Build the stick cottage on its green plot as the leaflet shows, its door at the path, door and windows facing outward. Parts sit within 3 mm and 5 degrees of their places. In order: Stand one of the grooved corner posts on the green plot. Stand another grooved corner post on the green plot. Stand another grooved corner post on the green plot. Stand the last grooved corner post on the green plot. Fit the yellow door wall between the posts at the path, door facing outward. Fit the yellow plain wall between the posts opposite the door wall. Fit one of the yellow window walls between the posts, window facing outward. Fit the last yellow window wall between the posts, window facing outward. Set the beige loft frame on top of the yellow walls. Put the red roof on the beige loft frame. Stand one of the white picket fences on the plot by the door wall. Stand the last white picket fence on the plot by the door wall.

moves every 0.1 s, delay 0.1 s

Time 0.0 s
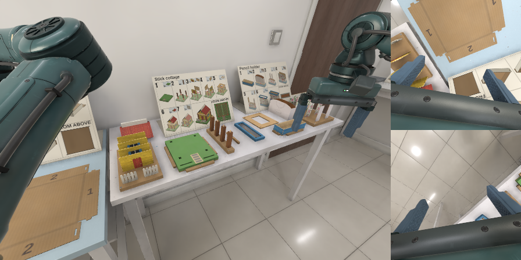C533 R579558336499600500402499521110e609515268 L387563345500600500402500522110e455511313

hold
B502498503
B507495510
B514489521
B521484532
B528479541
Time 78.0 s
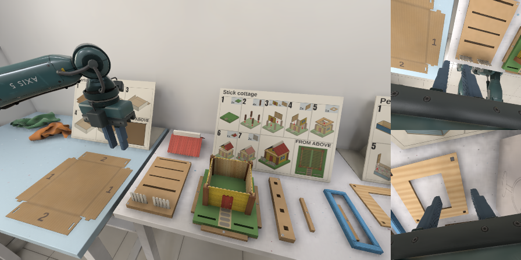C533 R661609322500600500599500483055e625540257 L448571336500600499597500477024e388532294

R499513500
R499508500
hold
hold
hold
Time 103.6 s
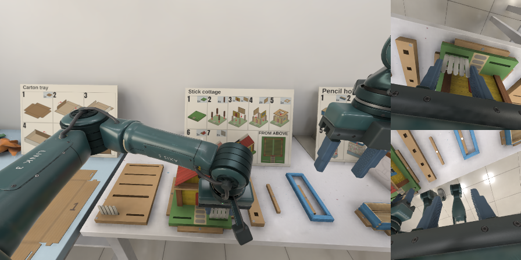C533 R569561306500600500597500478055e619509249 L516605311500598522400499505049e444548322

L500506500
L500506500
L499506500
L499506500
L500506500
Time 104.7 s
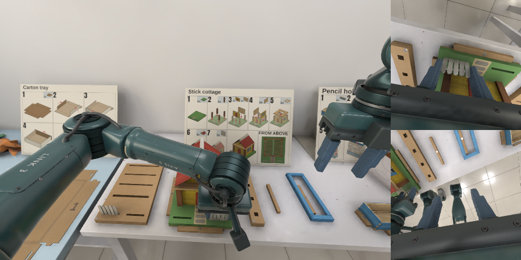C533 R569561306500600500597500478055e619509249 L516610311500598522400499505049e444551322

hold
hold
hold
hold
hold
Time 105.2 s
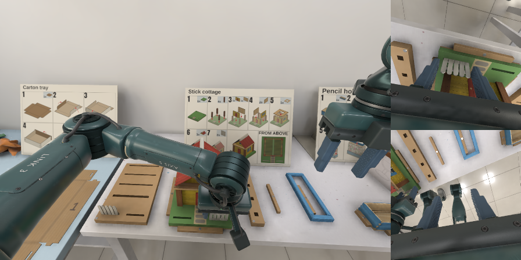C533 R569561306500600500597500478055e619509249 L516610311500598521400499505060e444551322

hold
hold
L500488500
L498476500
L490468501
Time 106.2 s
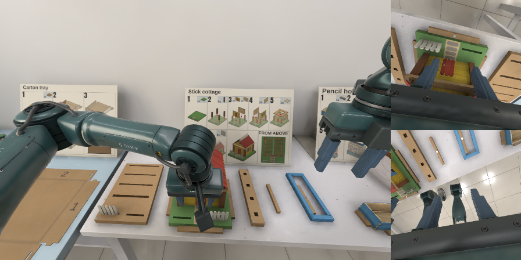C533 R569561306500600500597500478055e619509249 L497597312501598521400500505060e427545320

L439504503
L438504503e433502458
L438503504e438499450
L438504504e442501442
L438504504
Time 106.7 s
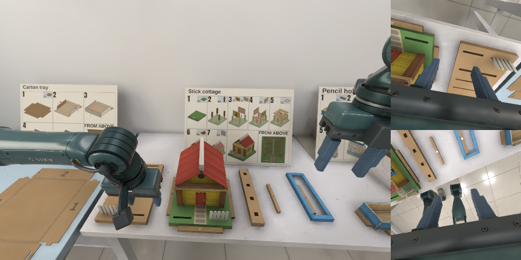C533 R569561306500600500597500478055e619509249 L464599314501598521400500505060e391545300

L442504503
L454503502
L467502502501500501500
L483501501
hold
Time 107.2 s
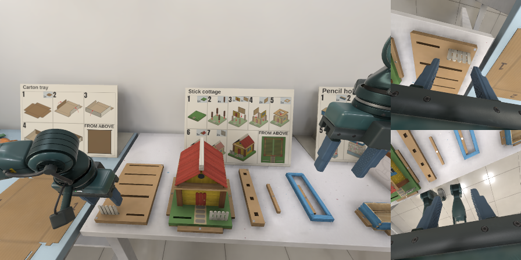C533 R569561306500600500597500478055e619509249 L440601315501598522400500505060e372546270

hold
hold
L500509501
L500518501
L499522501
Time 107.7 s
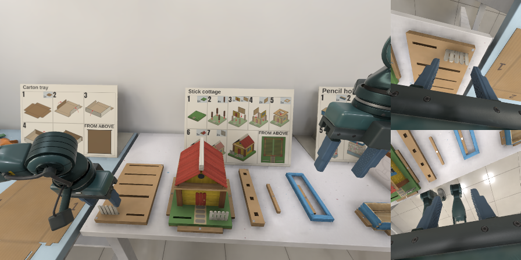C533 R569561306500600500597500478055e619509249 L440603315501598522400499505060e372546269

L499519501500499499500
L500512500
L500504500500500500500
hold
hold
L500500500500500500480
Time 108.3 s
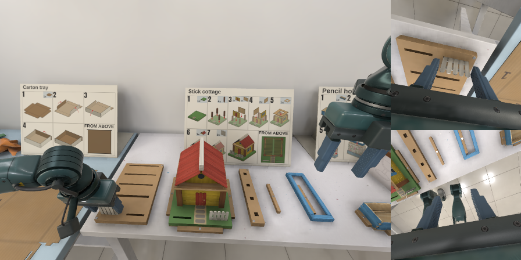C533 R569561306500600500597500478055e619509249 L439610315501598522400500504060e372547270

hold
hold
hold
hold
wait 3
L500490500
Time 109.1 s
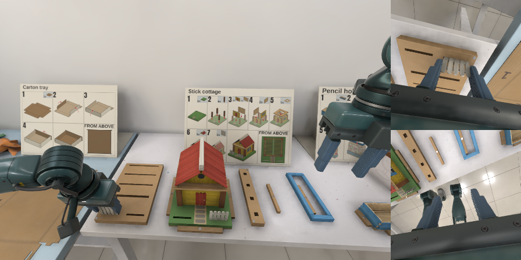C533 R569561306500600500597500478055e619509249 L439610315501598522400500505049e372547270

L501480500
L508476499
L518479497
L534487494
Re500501500 L547496492e528498554
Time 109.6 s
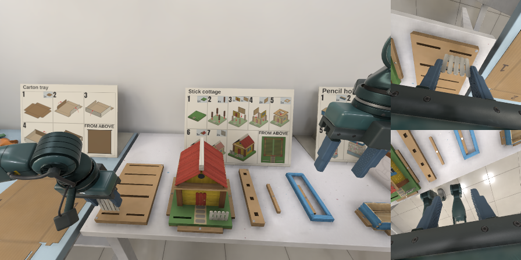C533 R569561306500600500597500478055e619509249 L443601315501598522400500504049e373546273

L555501492e541497563
L557501494
L557502497
L557502499
L553502501
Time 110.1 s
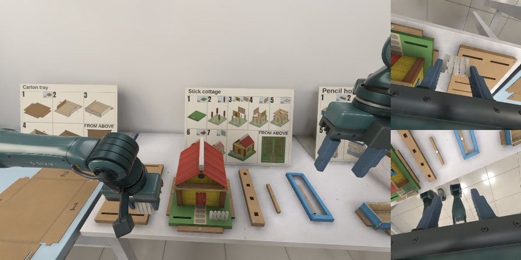C533 R569561306500600500597500478055e619509250 L471600312500598522400499504049e395546304

L546503502
L530508502
L516512500
L506509500
hold
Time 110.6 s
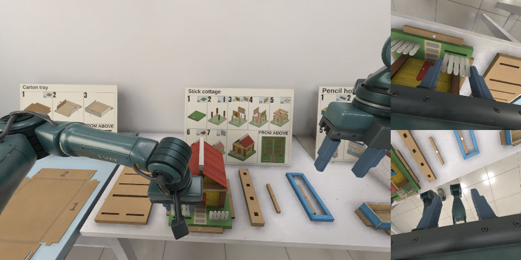C533 R569561306500600500597500478055e619509249 L490604312500598522400499504049e417548316

hold
hold
L499501500
L500503500
L500505500
L500506500
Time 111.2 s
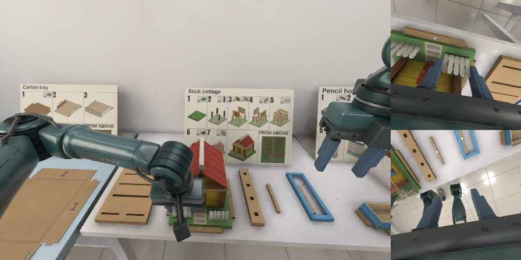C533 R569561306500600500597500478055e619509249 L491605312501598522400500505049e417549316

L500506500e501500500
L500506500e501500500
L500506500e500501500
L500506500
L500505501
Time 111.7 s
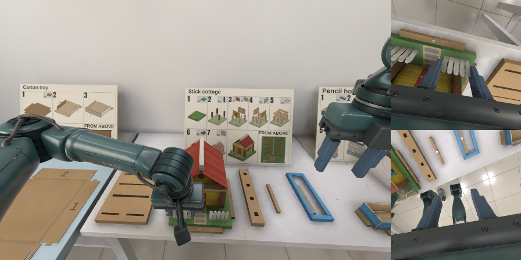C533 R569561306500600500597500478055e619509249 L491609312500598522400499505049e417550316

L500504500
L500503500
hold
hold
L500500500
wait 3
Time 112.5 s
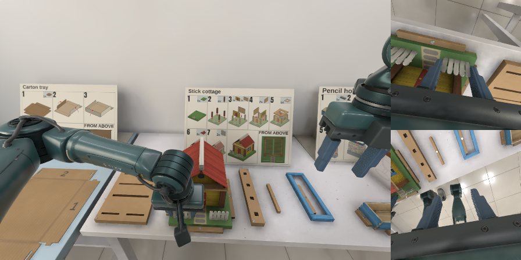C533 R569561306500600500597500478055e619509249 L491610312500598522400499505049e417551316

L500500500500500500511
hold
hold
hold
hold
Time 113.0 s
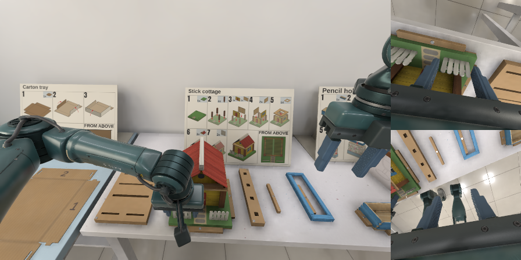C533 R569561306500600500597500478055e619509249 L491610312500598522400499505060e417551316

hold
L500498500
L500490500
L499479500
L495468499499500500500
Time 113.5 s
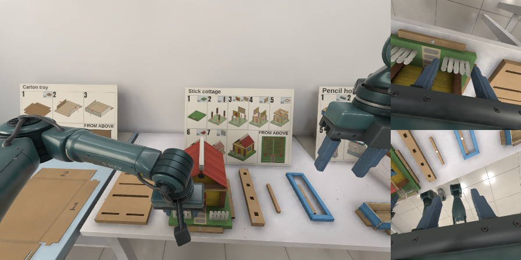C533 R569561306500600500597500478055e619509249 L491608312500598522400499505060e417550316

L490462496498500500500
L476463491495500500500
L462467487493500500500
L454469485492500501500
L452470483491500501500
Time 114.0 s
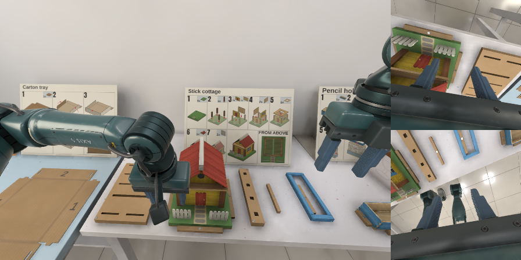C533 R569561306500600500597500478055e619509249 L481590309501599516400500504060e406541311

L454471483491500501500
L456473484491500501500
L465479488493500501500
L475486492495500501500
L487493496
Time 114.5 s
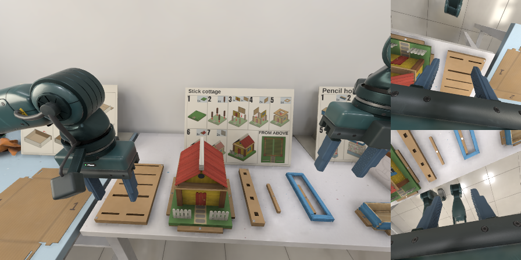C533 R569561306500600500597500478055e619509250 L459575301500600501400500505060e386538293

hold
hold
hold
hold
hold
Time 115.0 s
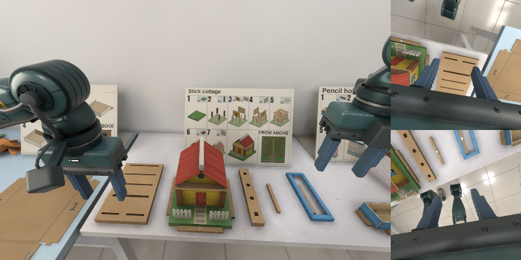C533 R569561306500600500597500478055e619509249 L455573300500600499400500505060e383538290

hold
hold
hold
hold
hold
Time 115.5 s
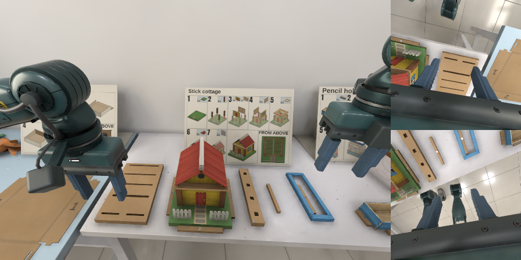C533 R569561306500600500597500478055e619509249 L455573300500600499400500505060e383538291

done
